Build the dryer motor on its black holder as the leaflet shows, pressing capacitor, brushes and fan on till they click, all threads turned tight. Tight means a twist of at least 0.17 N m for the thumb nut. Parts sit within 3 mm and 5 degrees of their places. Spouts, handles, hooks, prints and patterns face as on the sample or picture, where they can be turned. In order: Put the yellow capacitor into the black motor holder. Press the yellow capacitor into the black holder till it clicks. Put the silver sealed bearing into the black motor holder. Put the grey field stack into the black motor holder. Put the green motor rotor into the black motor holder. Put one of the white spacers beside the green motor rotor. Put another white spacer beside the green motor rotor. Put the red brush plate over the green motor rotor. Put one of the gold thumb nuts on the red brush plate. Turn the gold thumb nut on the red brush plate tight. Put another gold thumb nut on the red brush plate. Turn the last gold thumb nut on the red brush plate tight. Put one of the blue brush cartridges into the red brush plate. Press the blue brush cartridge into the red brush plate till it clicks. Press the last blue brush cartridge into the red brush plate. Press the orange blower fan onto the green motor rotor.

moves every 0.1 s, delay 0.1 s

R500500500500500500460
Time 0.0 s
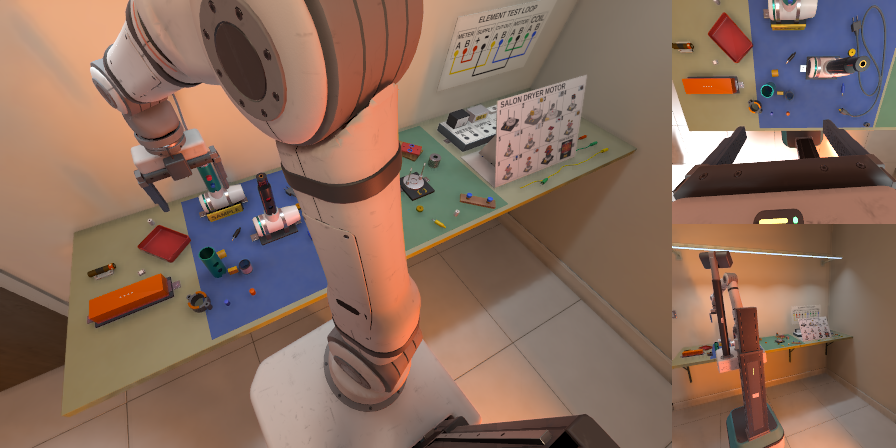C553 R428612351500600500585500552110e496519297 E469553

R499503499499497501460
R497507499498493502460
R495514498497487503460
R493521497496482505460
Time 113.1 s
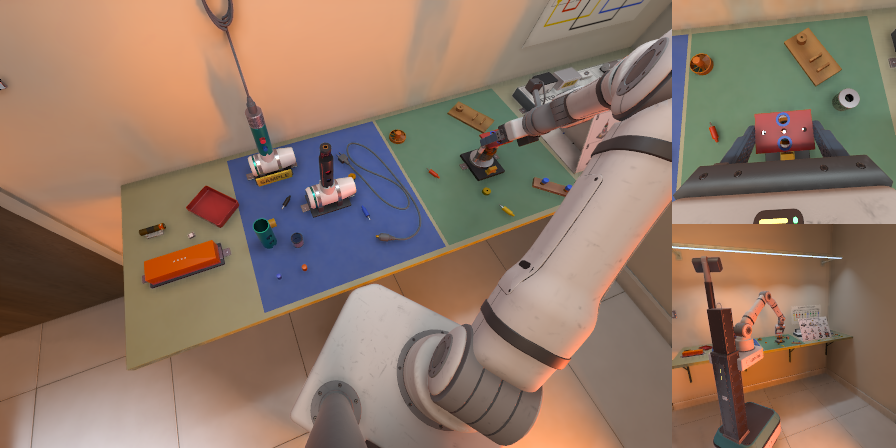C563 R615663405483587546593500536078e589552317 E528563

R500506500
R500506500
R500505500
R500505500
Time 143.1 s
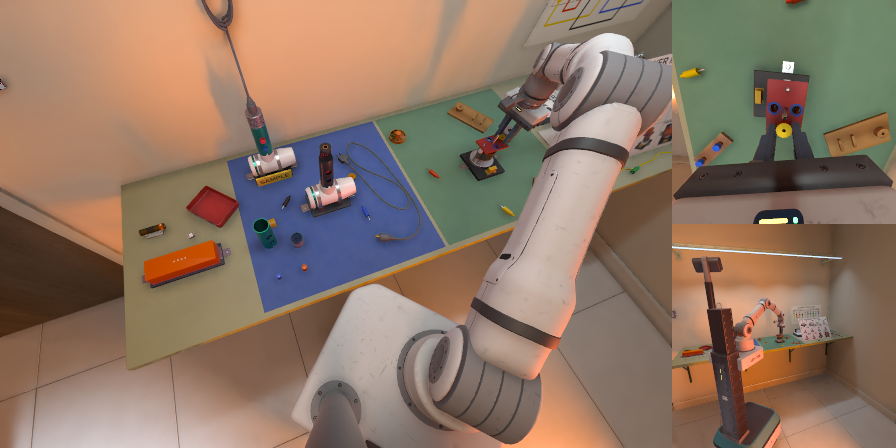C563 R622664407500600500467500594022e586568329 E528563

R499500500500562500500
R499500500500562500500
R499500500499562500500
R499500501499561500500
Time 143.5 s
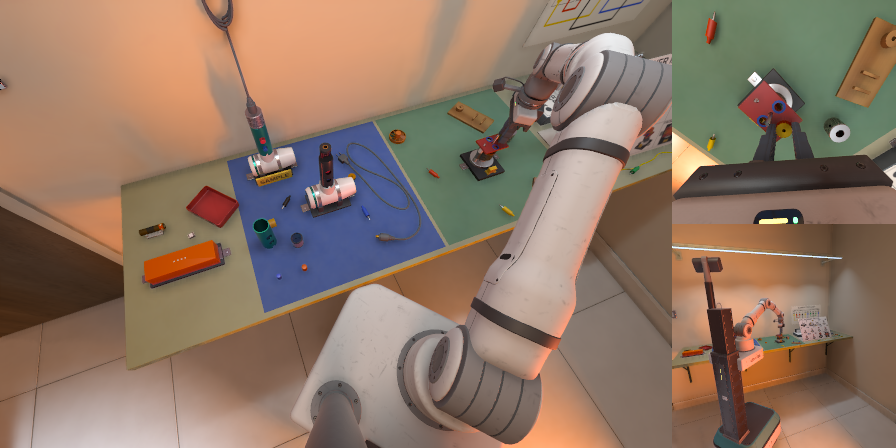C563 R622664407500600501549500587022e586568329 E528563

R499500501500561500500
R499500501500561501500
R499500501500562501500
R499500501500562501500
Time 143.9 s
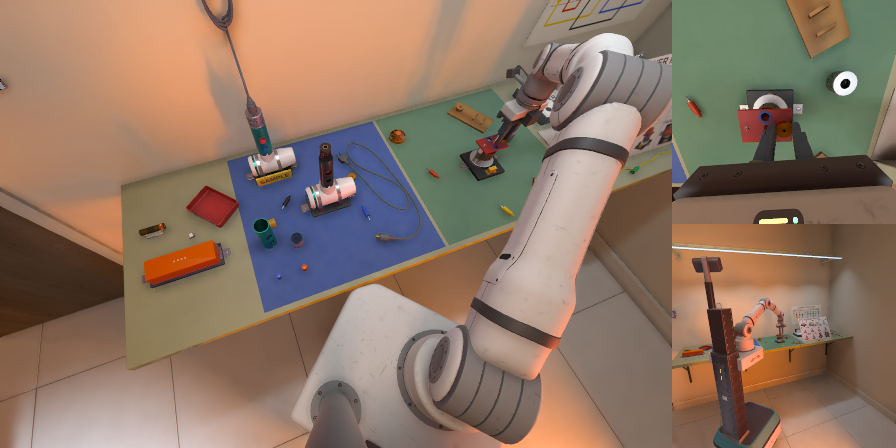C563 R622664407500600500597500522022e586568330 E528563

R499500501500562501500
R499500500500562500500
R499500500500562500500
R499500500500562500500
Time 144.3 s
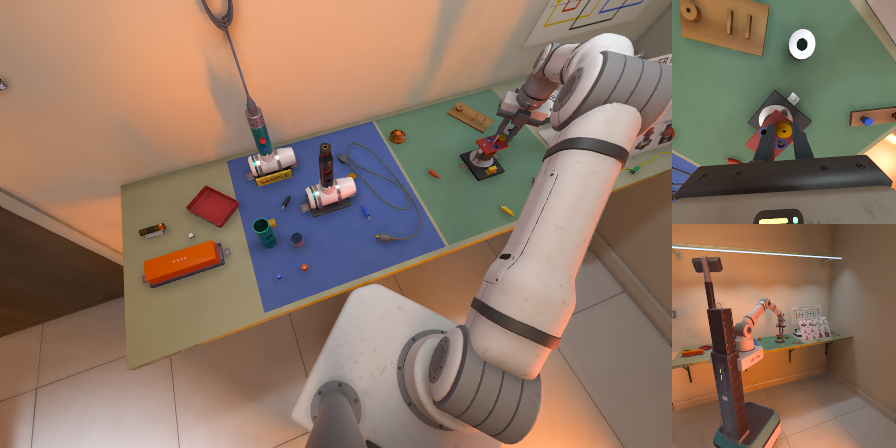C563 R622664407500600501581500442022e586568329 E528563

R500500500500500500500
hold
hold
hold
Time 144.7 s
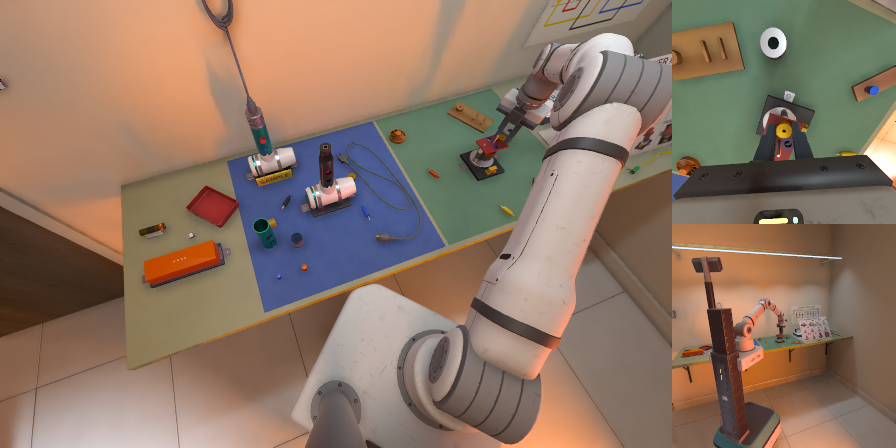C563 R622664407500600501574500433021e586568330 E528563

hold
R500500500500499500510
R500500500500499500504
hold
hold
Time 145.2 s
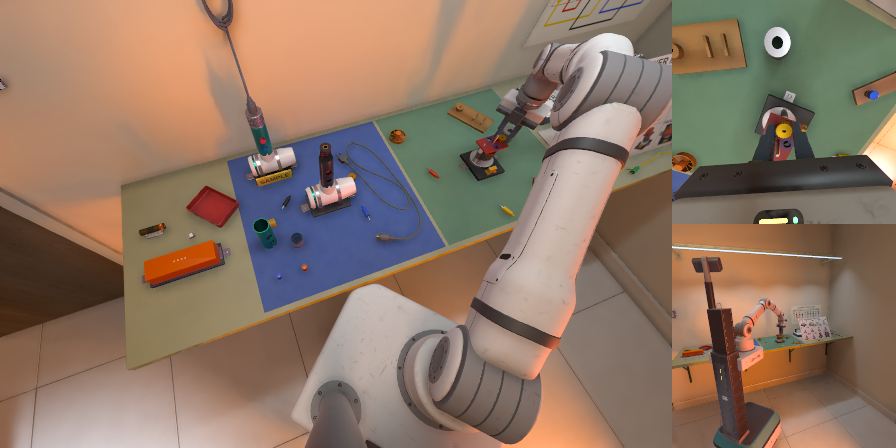C563 R622664407500600501575500434025e586568330 E528563

hold
hold
R500489500
R499477500500499500500
R495464499501492499500
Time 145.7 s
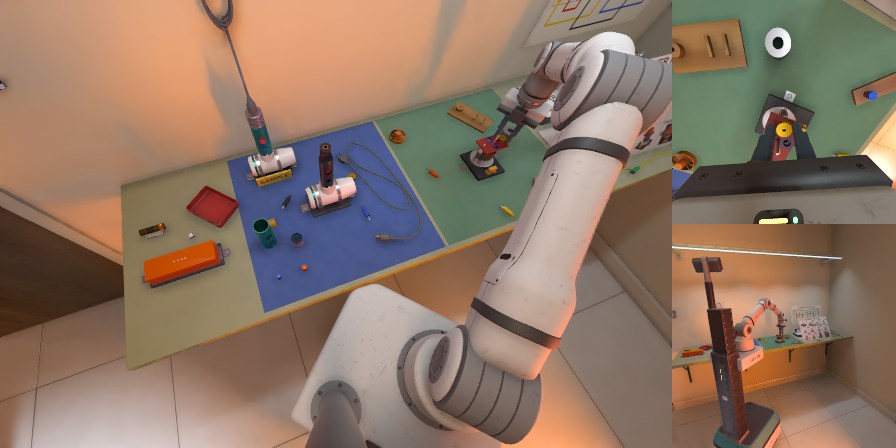C563 R622660407500600501575500434025e586566329 E528563

R489462498502483499518
R479471498504475498500
R471486497506470497500
R464500496507467497500
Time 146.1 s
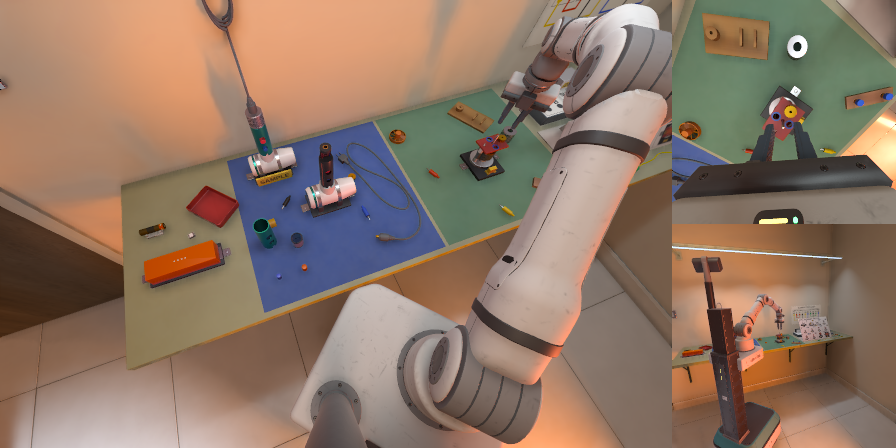C563 R615649406502600506592500460036e580555324 E528563

R461506495508467498500
R459510495508467499500
R457512495507467500500
R455512494506467501500
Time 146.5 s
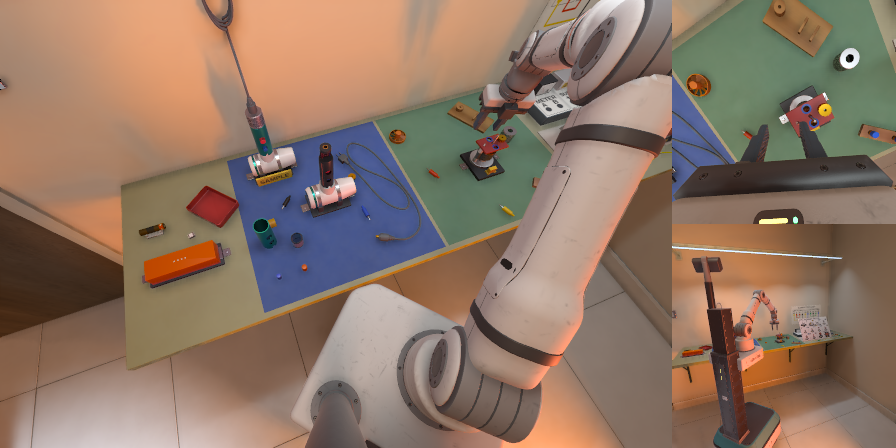C563 R599653404499599517600500505043e573547319 E528563

R454511493506467501500
R453510493505467502500
R453509493503467502500
R452508492502466502500
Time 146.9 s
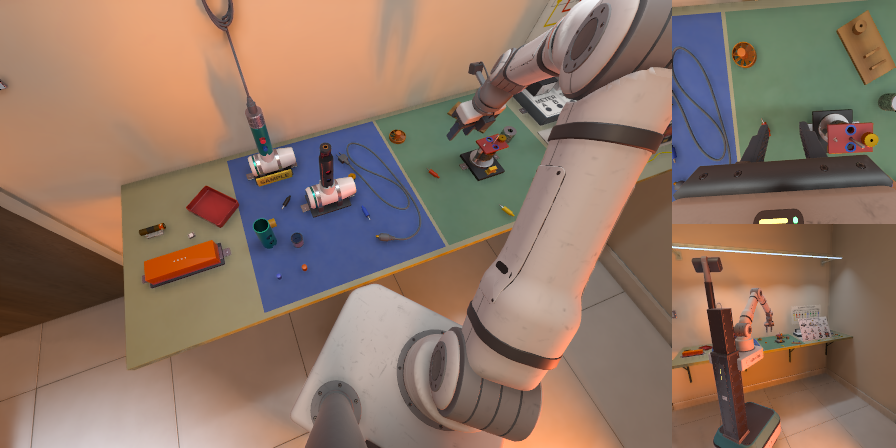C563 R580657401488597521588500548043e568544318 E528563

R453507491501466501500
R452507491501466501500
R453508491500466500500
R453508491500466500500
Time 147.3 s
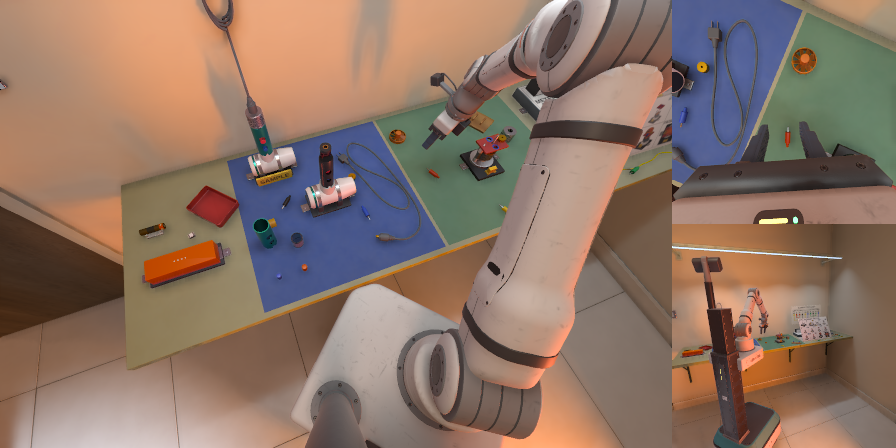C563 R561660398479597514556500583043e561544319 E528563

R454507490499466499500
R455505490499466498500
R456505490499467496500
R456503490500467495500
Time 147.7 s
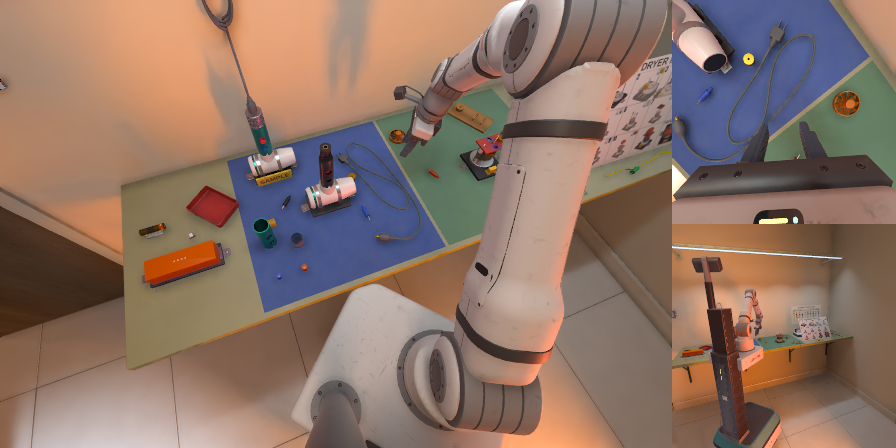C563 R543663393479598503512500599043e552545322 E528563

R456503490500467494500
R456502490501467493500
R457502491502468492500
R459504492503468492500
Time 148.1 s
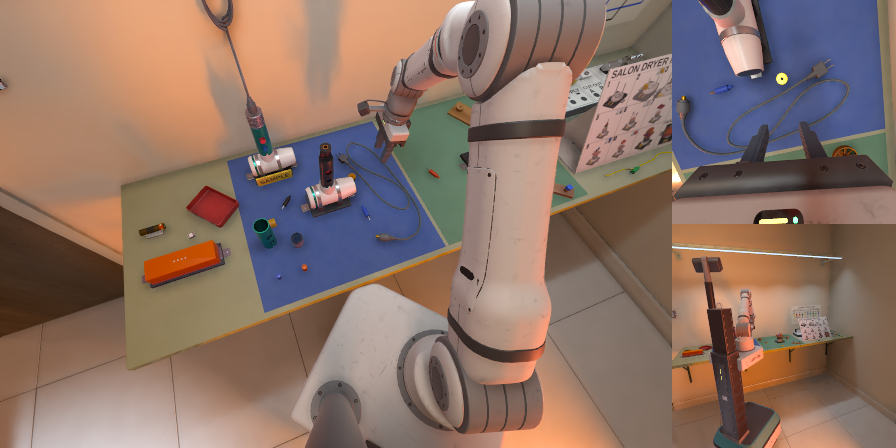C563 R526664389489599496467500594043e540545322 E528563

R462509493504469493500
R468517494504471494500
R476522495504475496500
R486523497502483497500
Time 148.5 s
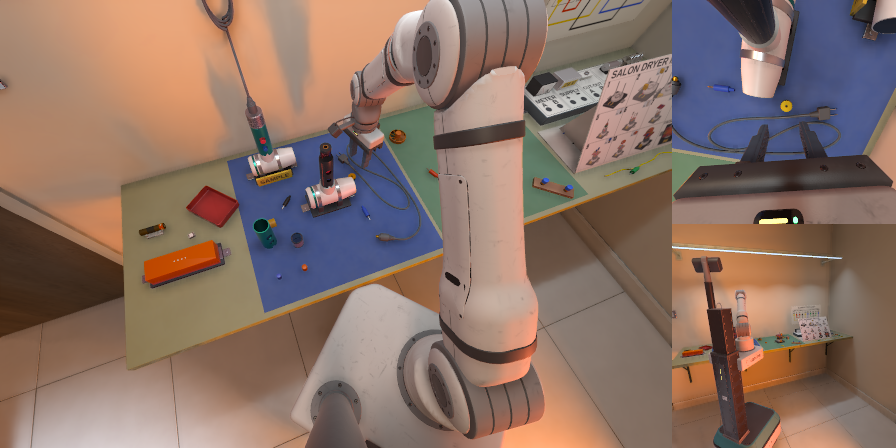C563 R513670387499600499433500574043e530548322 E528563

R494519499501490499500
R498511500501495500500
hold
hold
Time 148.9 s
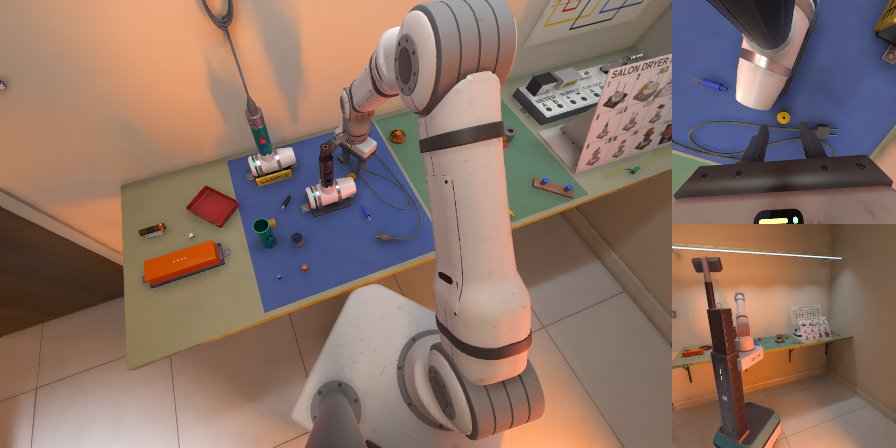C563 R511675387500600500426500567043e528550324 E528563

R500500500
hold
R500504500
R499510500
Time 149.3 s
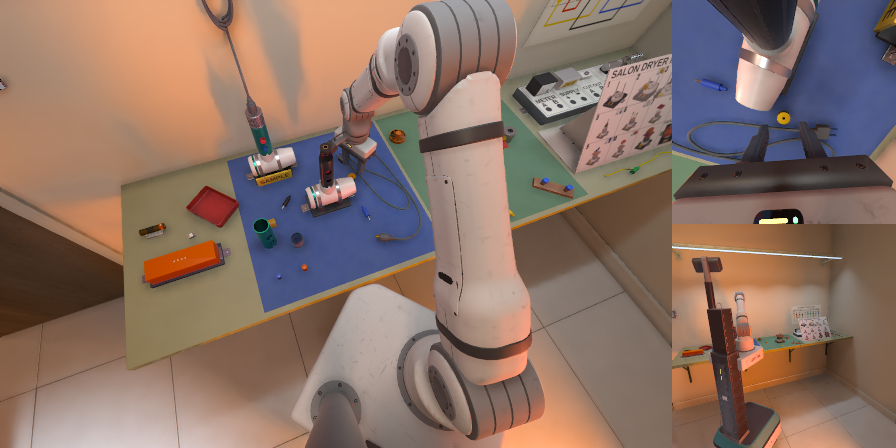C563 R511675387500600501426499567043e528550324 E528563

R499518500
R499524499
R500523499500501500500
R500517500
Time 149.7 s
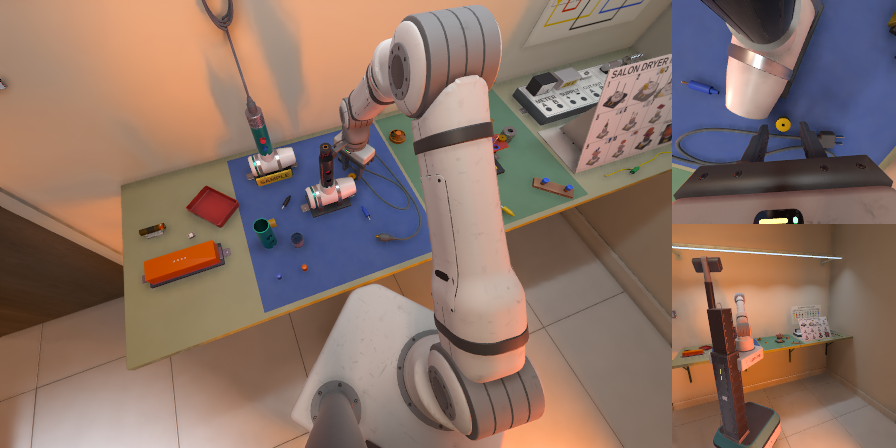C563 R510684386500600500426500567043e527555327 E528563

R500510500
hold
hold
hold
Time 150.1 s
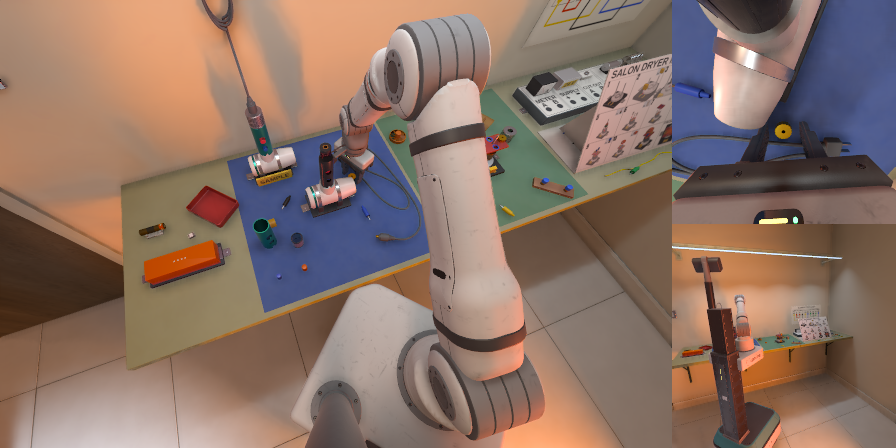C563 R510686387500600501426499568043e527557329 E528563

R500500500500500500460
R500500500500500500460
R500500500500500500460
R500499500500500500464
hold
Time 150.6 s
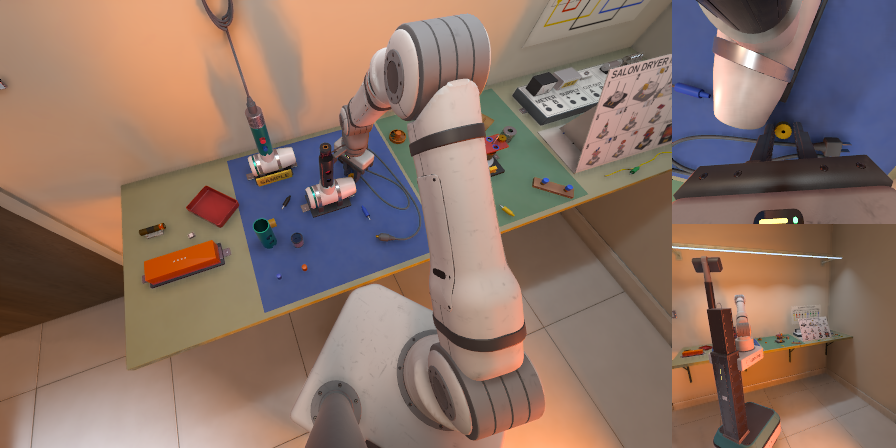C563 R510686387500600501426499568023e527557329 E528563

hold
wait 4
R500490500
R500480500
R500470500
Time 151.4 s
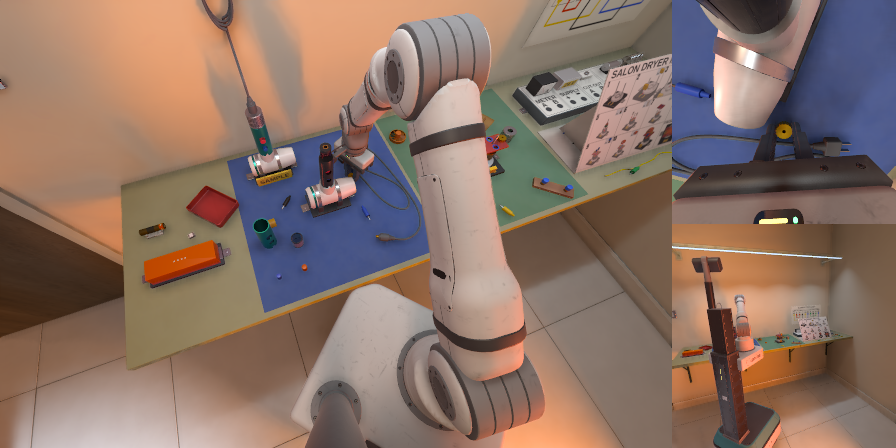C563 R510684386500600501426499568022e527555327 E528563

R501467500
R508462501498500501500
R518461503496500503500
R537468507494500505500
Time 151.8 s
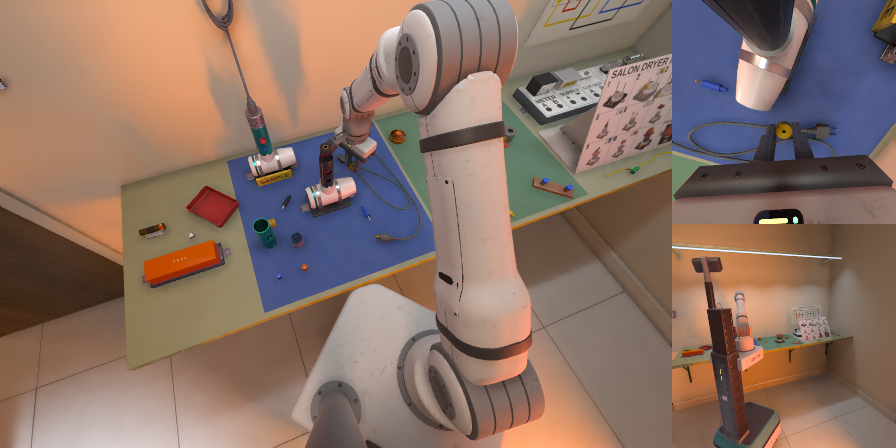C563 R512670387499600499426500568022e531547322 E528563

R553480509492500507500
R564490510491501508500
R566493509493501507500
R566492508495501505500
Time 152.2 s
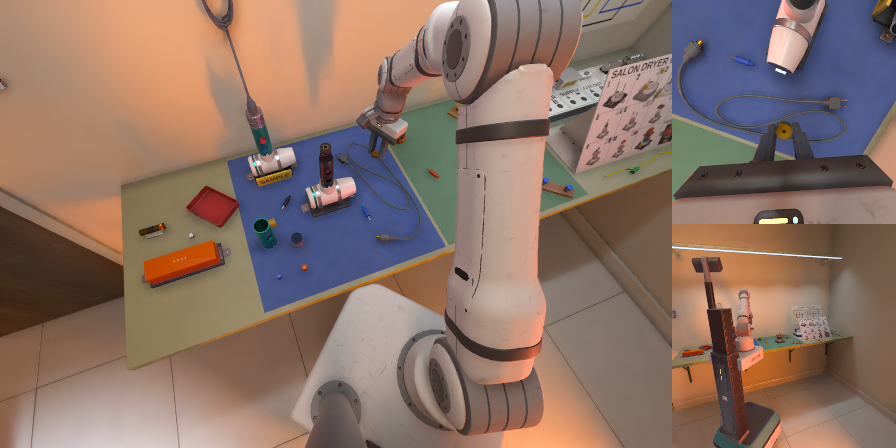C563 R533663390489599489427500568022e546548325 E528563

R566489508497501503500
R567488508498501501500
R567487508
R566485508501501498500
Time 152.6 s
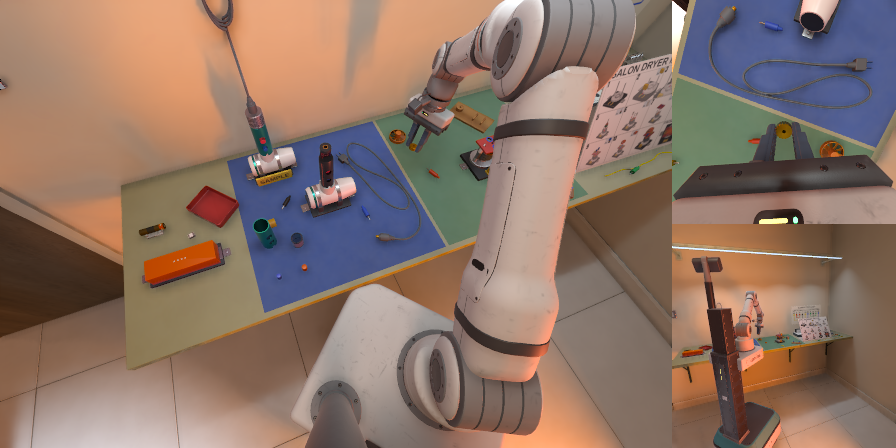C563 R560659394485598485428500569022e560551326 E528563

R567484509503501496500
R567482509505501495500
R566481510507501493500
R566484510508502492500
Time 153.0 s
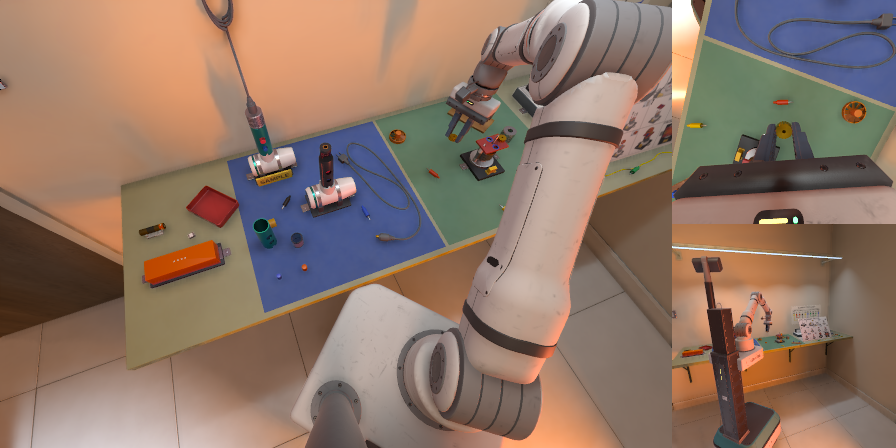C563 R587652398489599490429500570022e571551324 E528563

R563493510508502491500
R545514507506501493500
R523532504504500496500
R506534502
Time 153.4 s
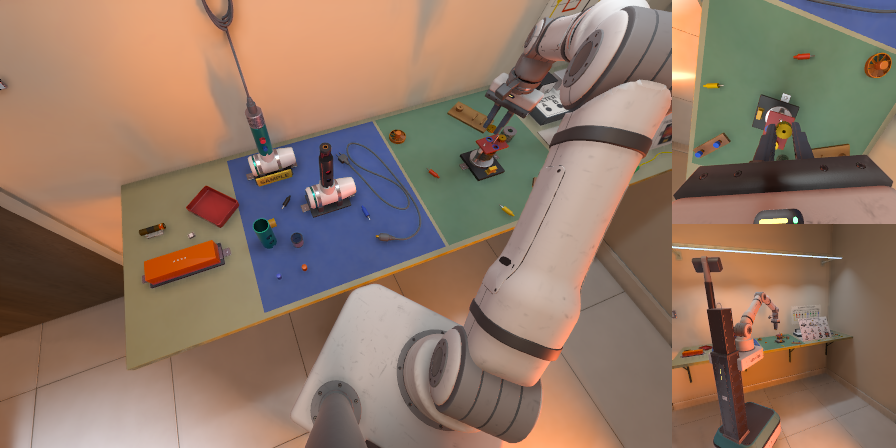C563 R608652401499600499430500571022e578555324 E528563

R501524501
R500511500
hold
hold
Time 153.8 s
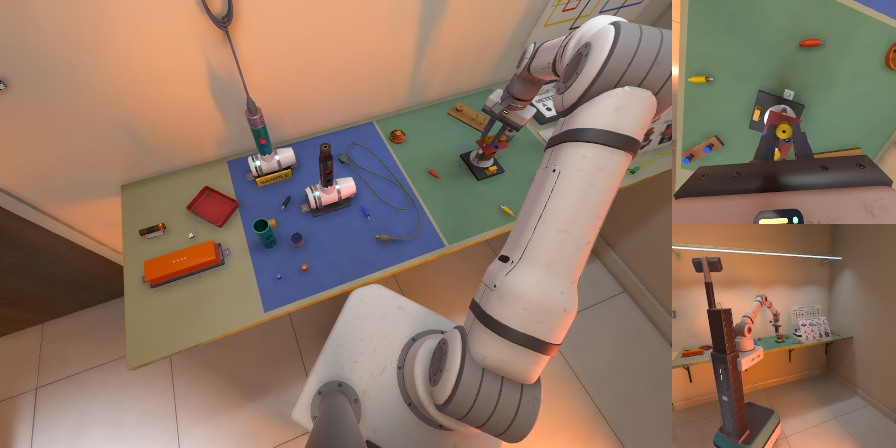C563 R609661402500600500430500571022e579558326 E528563

hold
hold
hold
hold
R499499500
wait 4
R500500499
R500501499
R500503500
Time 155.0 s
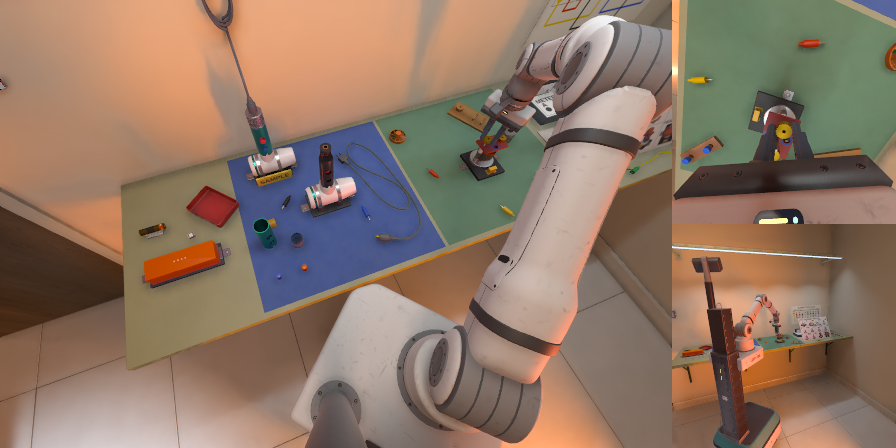C563 R609661401500600500430500571022e579557326 E528563

R500505500
R500506500
R500506500
R500506500
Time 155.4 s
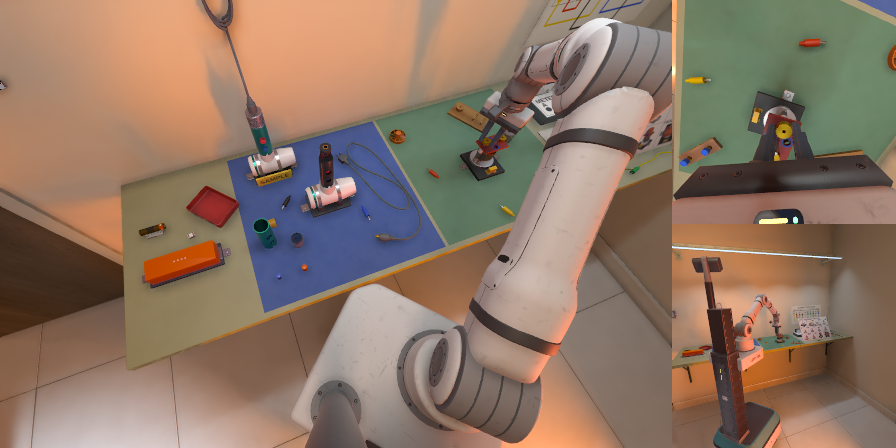C563 R609663401500600500430500571022e580558327 E528563

R500505500
hold
hold
R499502500500523500500
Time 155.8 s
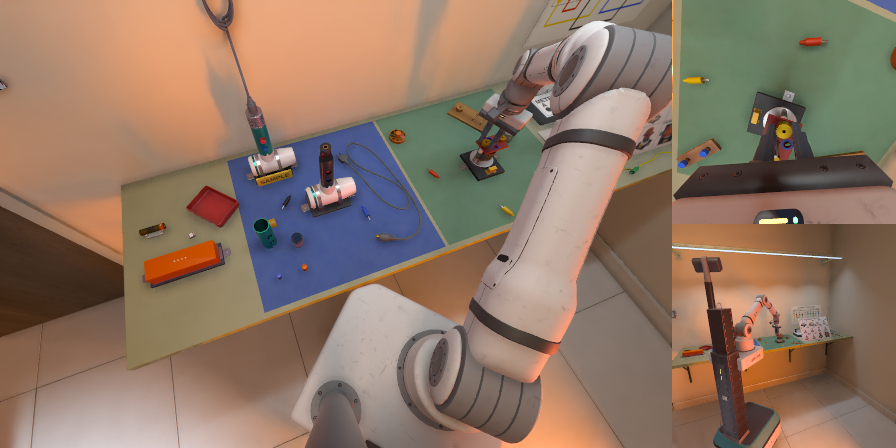C563 R609664402500600500430500571022e580559327 E528563

R499502500500545500500
R499502500500558500500
R499502500500560500500
R499502500500560500500
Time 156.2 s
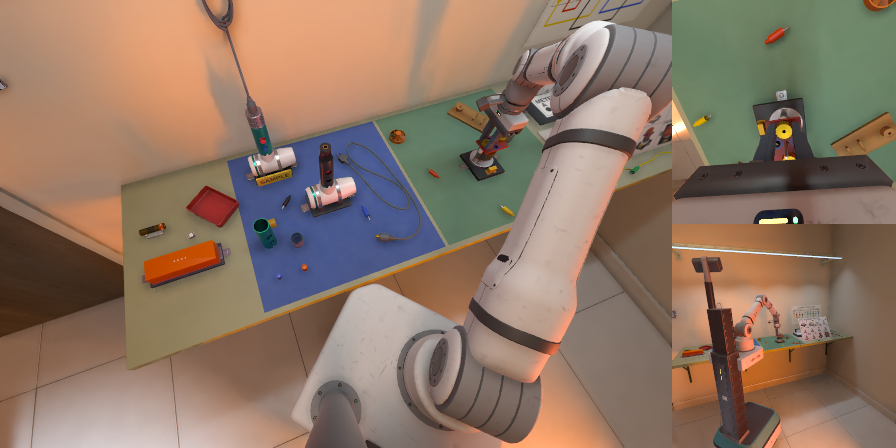C563 R609664402500600501491499600022e580559327 E528563

R499502500499560500500
R499501500499560501500
R499501500500560501500
R499501500500560500500
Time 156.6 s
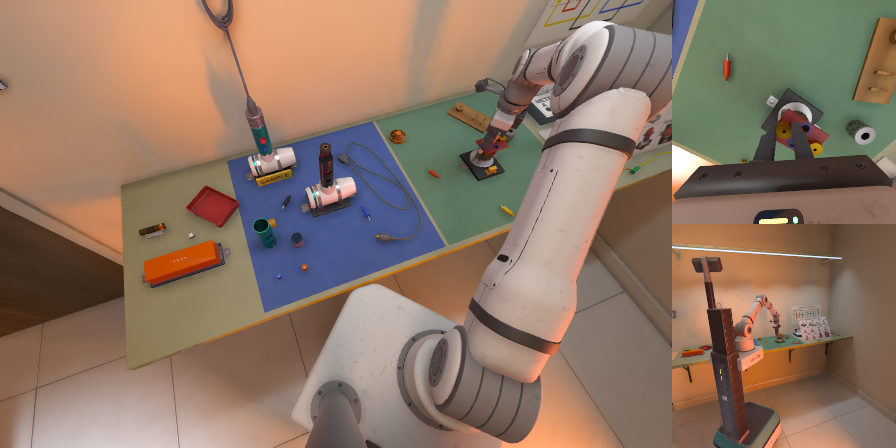C563 R609664402500600501566500575022e580559327 E528563

R499501499499559500500
R499501499500559500500
R499500499500559501500
R499500499500560501500
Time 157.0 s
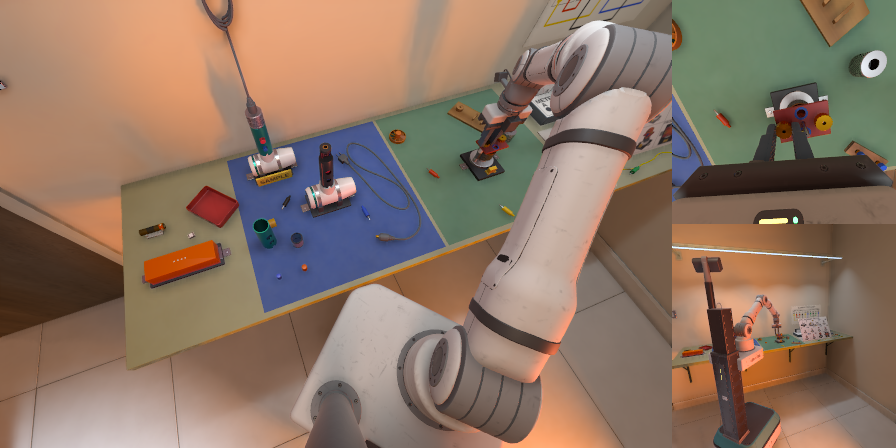C563 R609664402500600501600500503022e579559327 E528563

R499500499500559501500
R499500499499559501500
R499500499500559501500
R499499500500559501500
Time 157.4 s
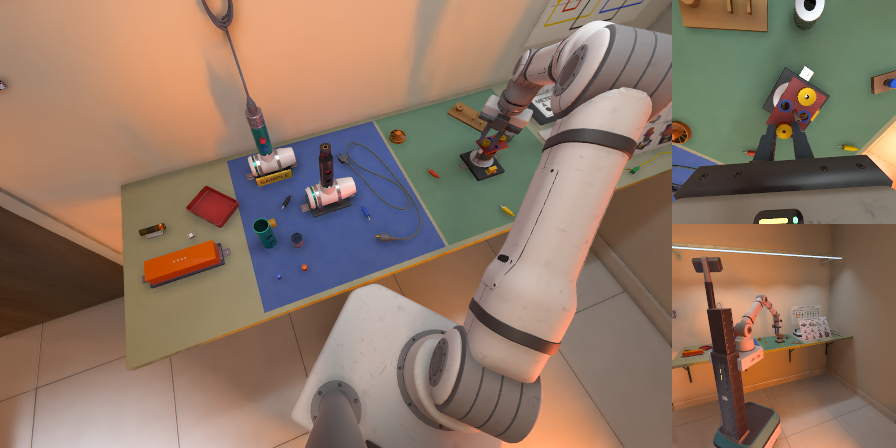C563 R609664402500600501571500429022e579559327 E528563

R499499500500559501500
R499499500500559501500
R499499500500560501500
R499499500500560500500
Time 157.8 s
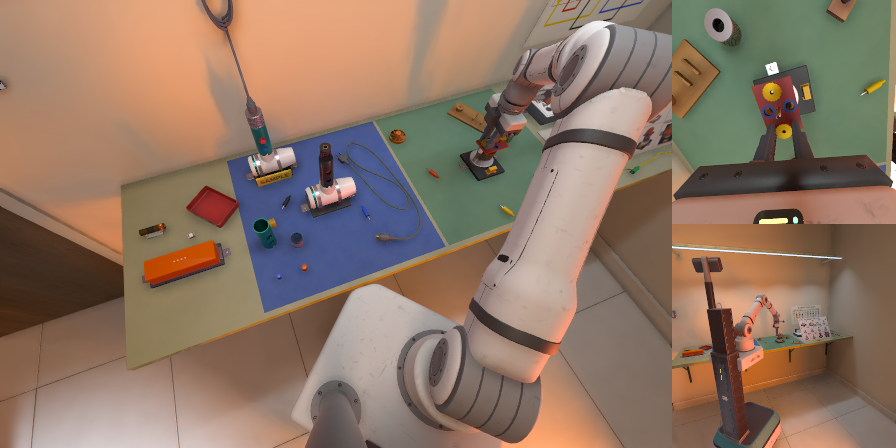C563 R609664402500600501497501400022e580559327 E528563

R499499500500556500500
R499499500500536500500
R499498500500515500500
hold
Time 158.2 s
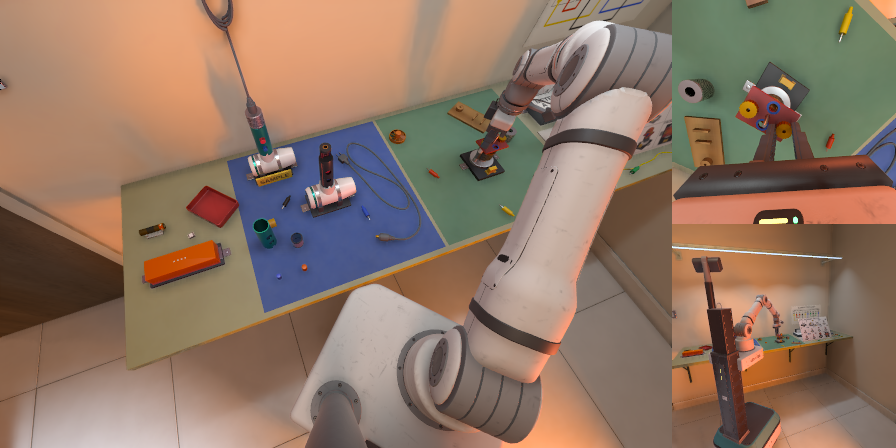C563 R609664401500600501447501415022e579559327 E528563

hold
R499499500500500500510
R499499500500500501508
hold
R500499500
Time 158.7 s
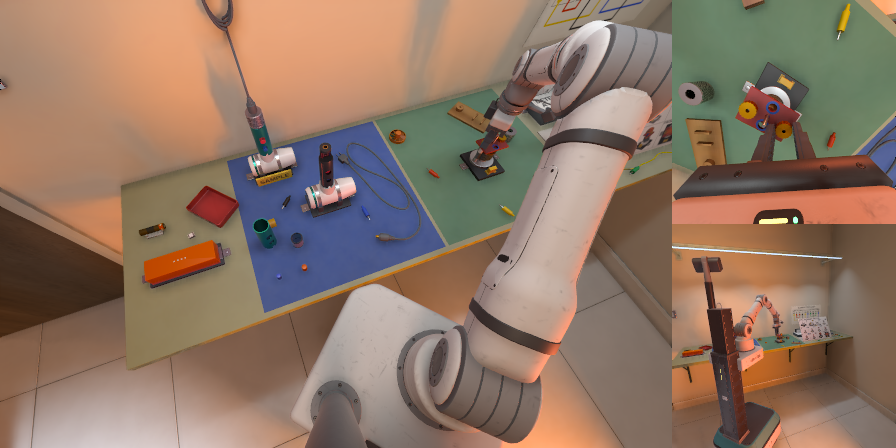C563 R609664402500600501447500415031e580559327 E528563

R500498500500495500500
R500491500500475499500
R500484500500452499500
R500481500500438500500
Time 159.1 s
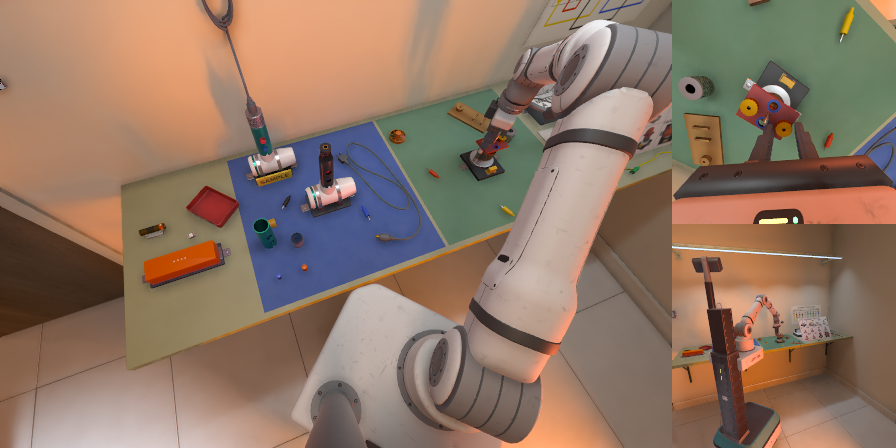C563 R609662402500600501466501406030e579557326 E528563

R500484500500435501500
R500489499500435500500
R500493499501436500500
R499496500500437500500
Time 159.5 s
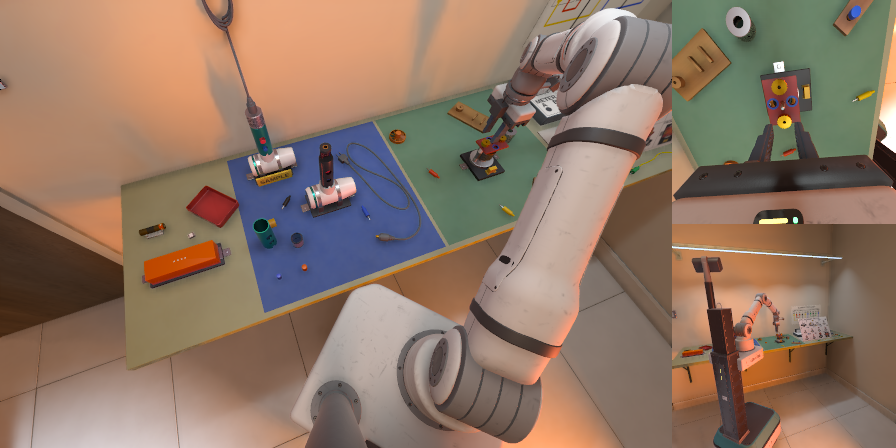C563 R609656401500600501551501414030e579555324 E528563

R500498500500439500500
R500500500500441500500
R500499499500442500500
R500499500500442500500
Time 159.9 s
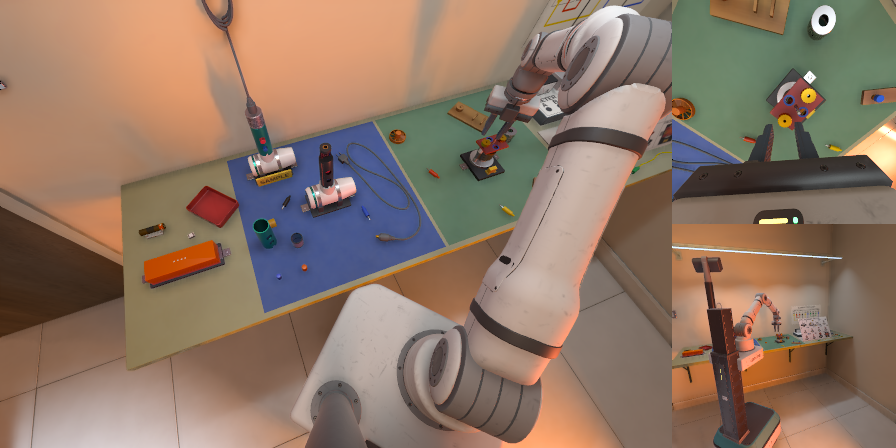C563 R609656402499600500598501480030e579555324 E528563

R500500500500441500500
R500500500500441500500
R500500499500441500500
R500500500501441500500
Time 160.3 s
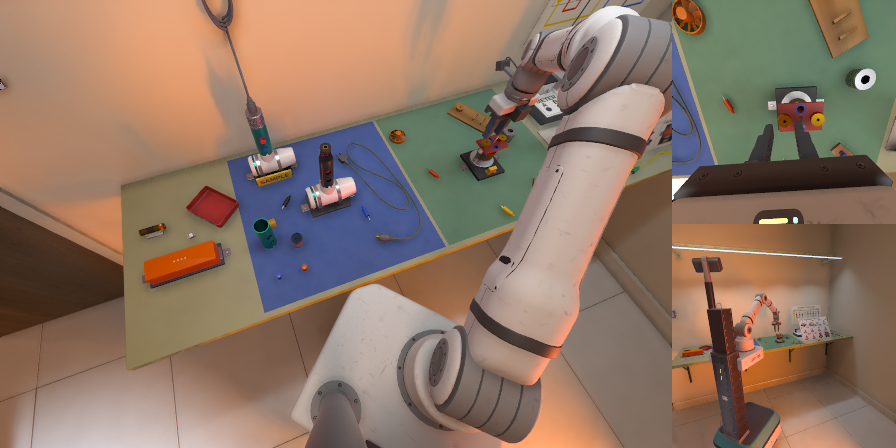C563 R609656402500600500582500557030e579555325 E528563

R500501500501441500500
R500505500500439500500
R500510499500437500500
R500513500500435500500
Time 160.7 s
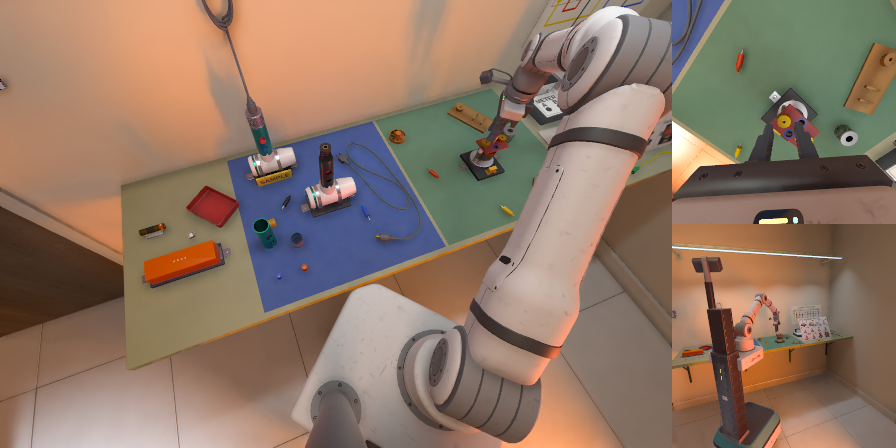C563 R609657402500600500514500599030e579556325 E528563

R500513500501435500500
R500513500501435500500
R499513500500439500500
R500508500500460500500
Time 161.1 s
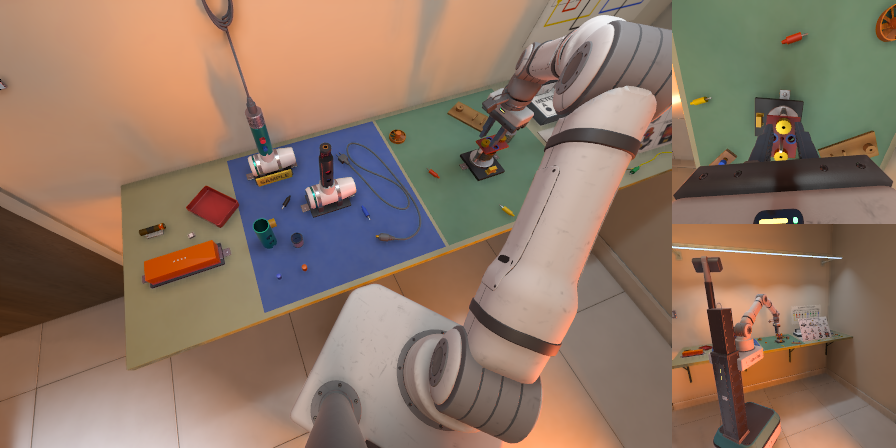C563 R609662402500600500432500573030e579558327 E528563

R500503500500483500500
hold
hold
hold
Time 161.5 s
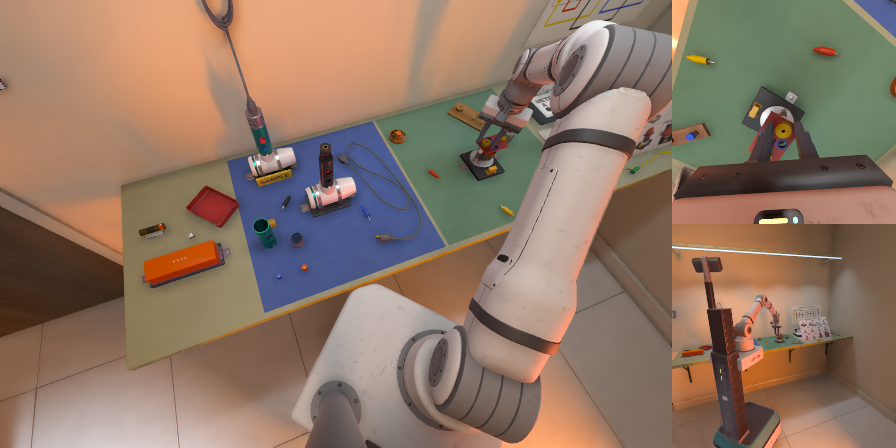C563 R609664402500600500416500554030e579559327 E528563

R500500500500500500470
hold
hold
hold
hold
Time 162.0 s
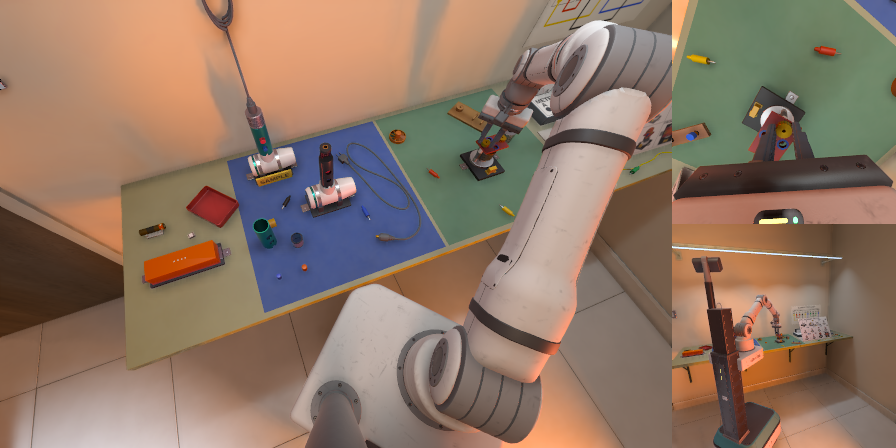C563 R609664402500600500416500554022e579559327 E528563

hold
R499499500500513500500
R499499500500536500500
R499499500500554500500
R499499500500561500500
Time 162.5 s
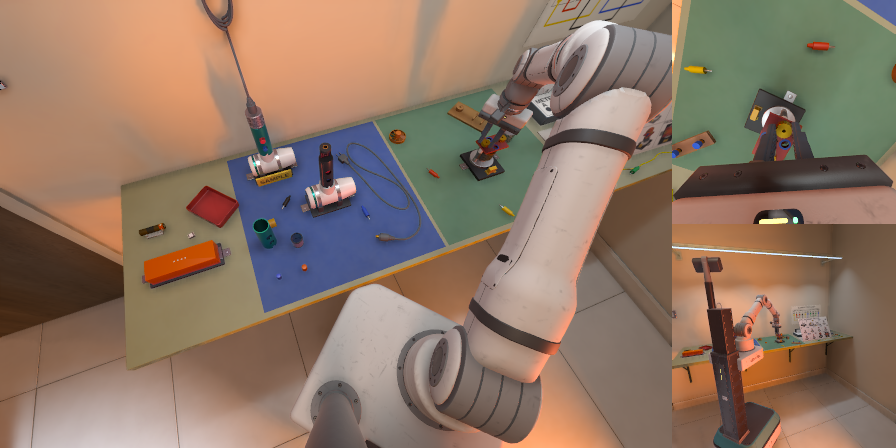C563 R609664402500600500435500576022e579559327 E528563

R499499500500562500500
R499499500500563500500
R499499500499563500500
R499499500499563500500
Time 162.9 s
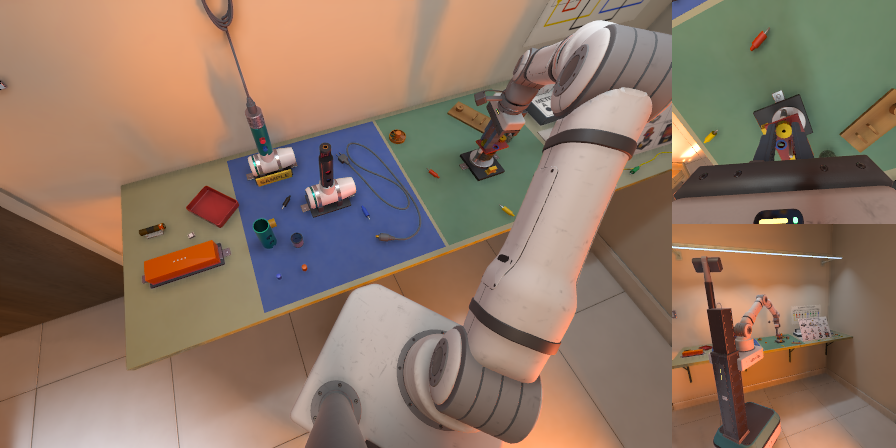C563 R609664402500600501514499599022e580559327 E528563

R499499500499563500500
R499499500499563500500
R499499500499563500500
R499499500499562500500
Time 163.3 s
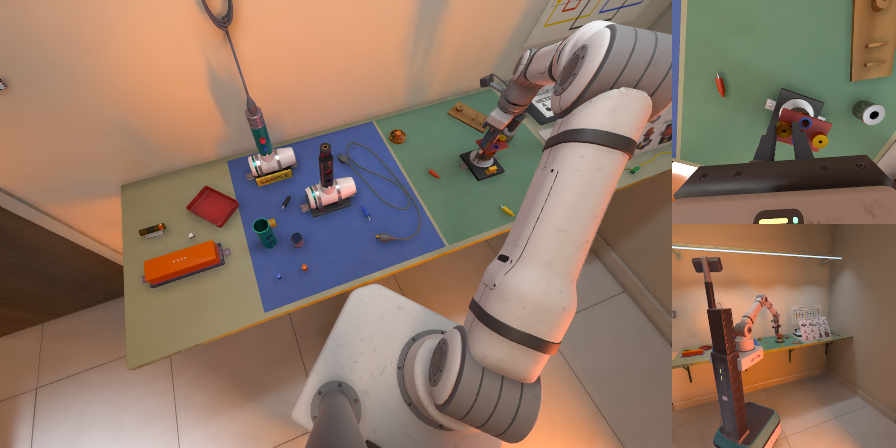C563 R609664402500600501584500554022e579559327 E528563

R499499500499562501500
R499499500499563501500
R499499500500563501500
R499499500500562501500
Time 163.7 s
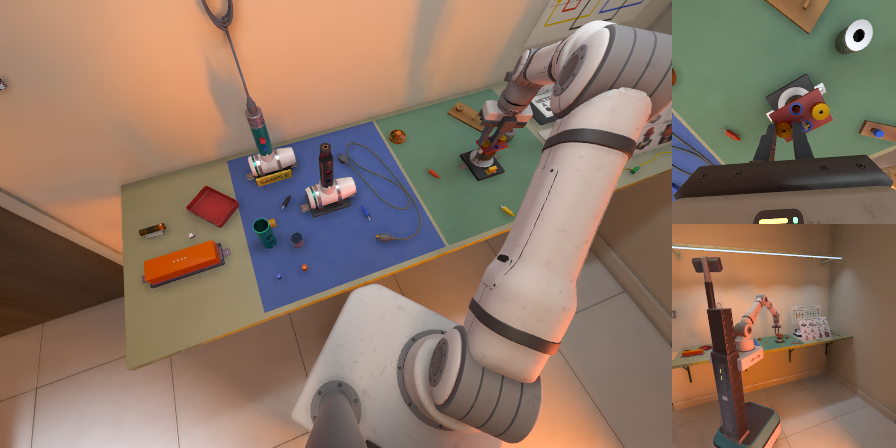C563 R609664402500600500596500472022e579559327 E528563

R499499500500562501500
R499499500500562501500
R499499500500562501500
R499499500500563501500
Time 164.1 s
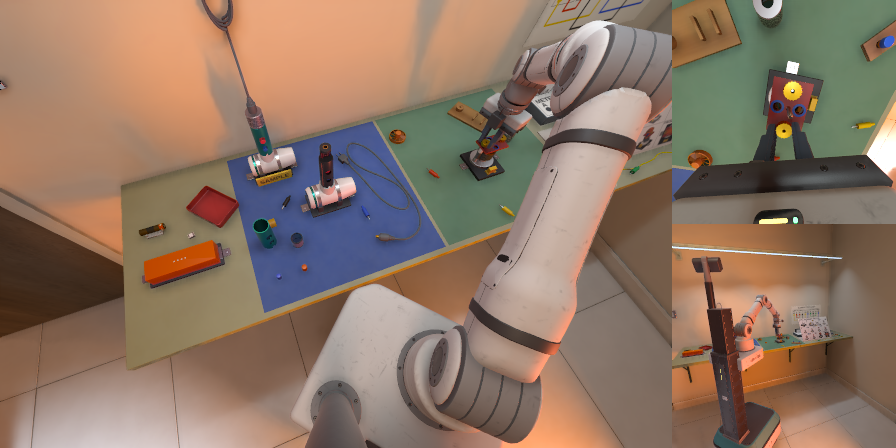C563 R609664402500600500542500409022e579559327 E528563

R499499500500563500500
R499499500500562500500
R499499500500549500500
R499499500500527500500
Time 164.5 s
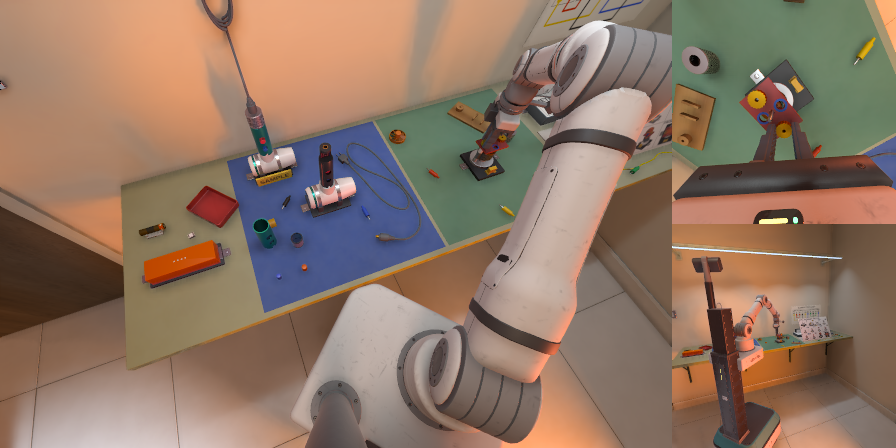C563 R609664402500600500460500409022e579559327 E528563

hold
hold
hold
R499499500500499500510
R499499500500499500508
